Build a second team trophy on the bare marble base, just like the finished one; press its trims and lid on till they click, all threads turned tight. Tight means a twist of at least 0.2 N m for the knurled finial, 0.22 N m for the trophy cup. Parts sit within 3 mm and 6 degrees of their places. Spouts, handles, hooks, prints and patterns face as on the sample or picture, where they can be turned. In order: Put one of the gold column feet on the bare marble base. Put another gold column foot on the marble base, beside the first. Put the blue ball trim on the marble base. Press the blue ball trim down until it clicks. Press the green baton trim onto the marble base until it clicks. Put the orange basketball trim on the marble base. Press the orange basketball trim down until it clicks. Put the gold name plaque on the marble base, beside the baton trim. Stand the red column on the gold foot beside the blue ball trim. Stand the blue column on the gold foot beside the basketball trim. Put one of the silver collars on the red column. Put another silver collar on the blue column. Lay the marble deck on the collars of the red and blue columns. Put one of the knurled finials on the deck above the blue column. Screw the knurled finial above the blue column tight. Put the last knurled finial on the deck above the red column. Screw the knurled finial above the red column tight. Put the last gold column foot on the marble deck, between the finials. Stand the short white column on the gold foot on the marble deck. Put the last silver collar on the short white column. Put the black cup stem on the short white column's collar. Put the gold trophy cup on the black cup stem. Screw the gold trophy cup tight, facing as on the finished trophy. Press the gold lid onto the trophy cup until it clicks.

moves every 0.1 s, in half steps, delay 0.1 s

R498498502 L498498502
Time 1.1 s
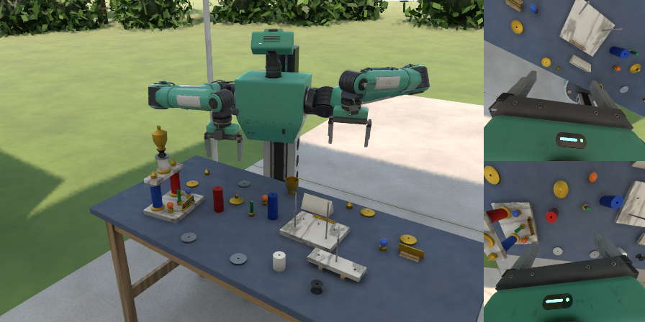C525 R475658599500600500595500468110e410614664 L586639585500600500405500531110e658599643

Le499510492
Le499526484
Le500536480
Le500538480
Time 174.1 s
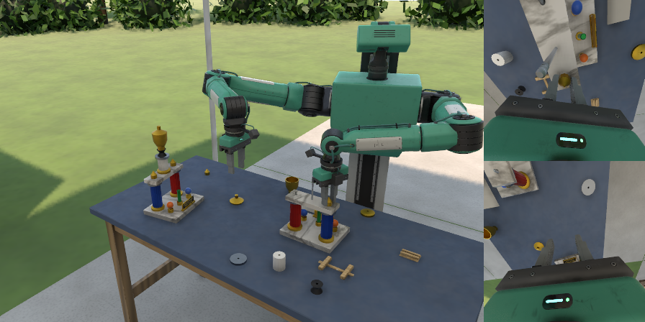C525 R488654565500600501440501420044e469601656 L565677548500600499596500529024e656613534

L503498504502552500510
L503498504500500500507
L503498504500452500500
L502498502500418500500e496494501
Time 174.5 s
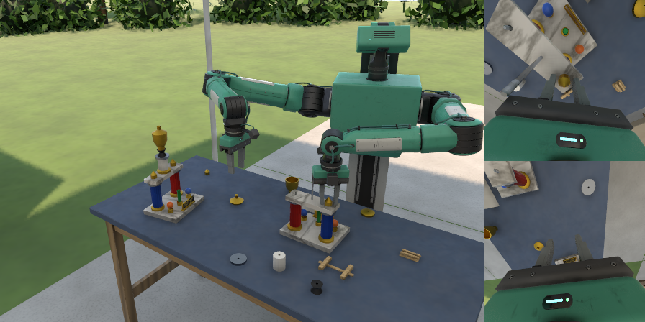C525 R488654565500600501440501420044e469601656 L565677549500600500600500508031e656614534

L502498500500400500500
L502498500500394500500e496486503
L502500502500394500500
L502496502500392500500
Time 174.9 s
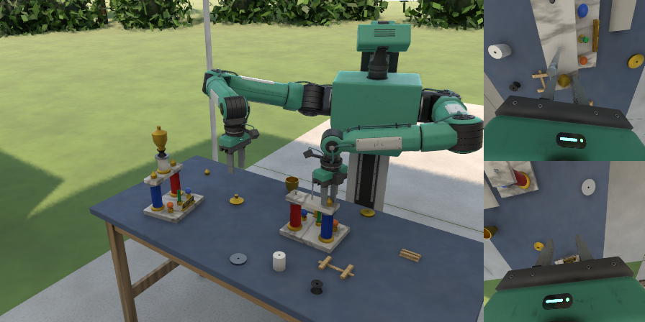C525 R488654565500600501440501420044e469601656 L565677548500600500568500573031e656611534

L502498502500394500500e494490503
L504498501500394500500
L502498502500398500500
L502498502500418500500e494490503
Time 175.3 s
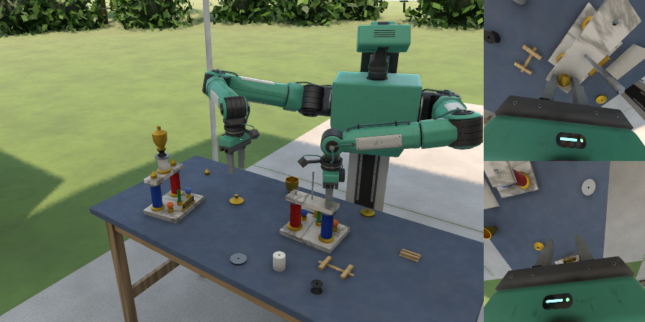C525 R488654565500600501440501420044e469601656 L565677549500600500496501600031e656609535

L502498502500448500488
L502498502500500500500
L502498502500548500500
L502498502500584500500e498514498
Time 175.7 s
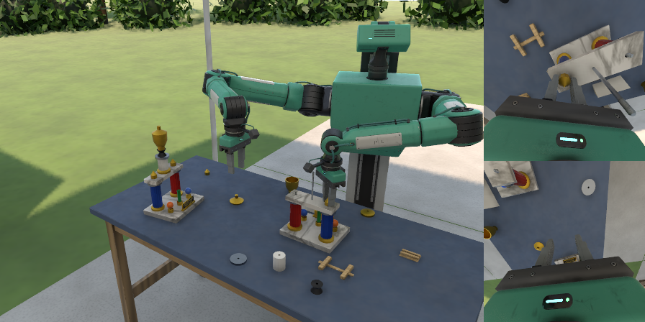C525 R488654565500600501440501420044e469601656 L565677548501600499481501598024e656608535

L502498502500602500500
L502498502500606500494e498514498
L503498504500606500500
L503498504500608500500
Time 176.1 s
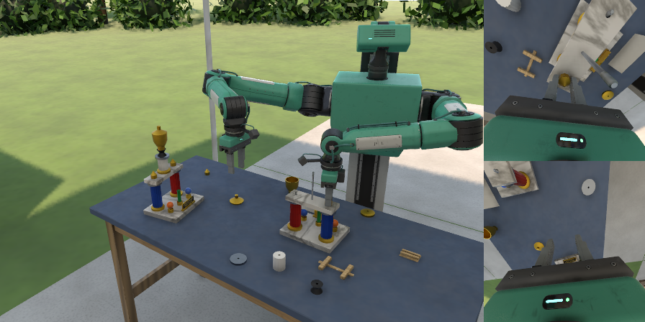C525 R488654565500600501440501420044e469601656 L565677548500600499555500584023e656611534

L503498504502608500500e498510500
L503498504502608500500
L503498504500604500500
L503498504500582500500
